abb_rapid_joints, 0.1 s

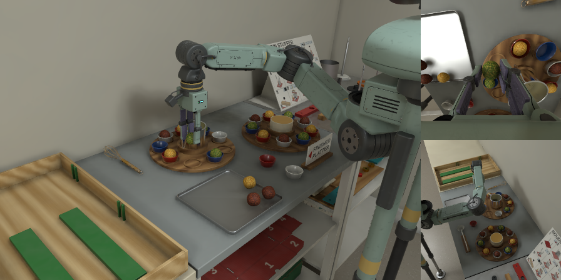R joints 27 106 -78 101 -72 98 -7, 661 209 950, -1 0 -100, 99 -11 -1, 35. Torso joints 613. Base. Camera -85 892 1445, 62 -64 -45, -71 -71 2
MoveAbsJ [27.4,105.7,-78.5,101.0,-71.5,98.0,-6.9], vmax, fine, tool0;
g_MoveTo 35.0;
Set_torso [612.7];
Set_base [0.0,0.0,0.0];

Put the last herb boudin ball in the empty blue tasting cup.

MoveAbsJ [23.3,106.1,-79.8,88.3,-73.8,100.3,-19.0], vmax, fine, tool0;
g_MoveTo 33.6;
Set_base [-0.1,0.2,0.0];
